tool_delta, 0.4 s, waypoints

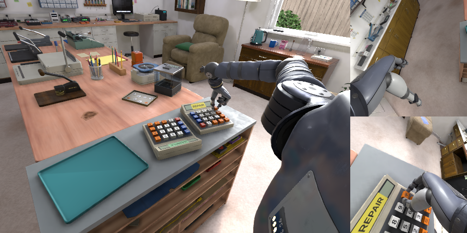R 243 482 848, -15 99 -6, 91 16 37, 7, tips 16 31 124, 16 62 125, 7 45 63, -10 42 56, -22 42 51. L -257 240 -26, 0 100 0, 98 0 -19, 96, tips 15 12 123, 21 -106 124, 4 -106 125, -13 -107 122, -28 -104 102. Base. Camera 534, 3 55 84, 100 -6 0

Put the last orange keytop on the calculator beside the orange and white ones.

R500501503500500500503t500497500i500502500m500500500r500500500l501499501 L500500500 B500500500
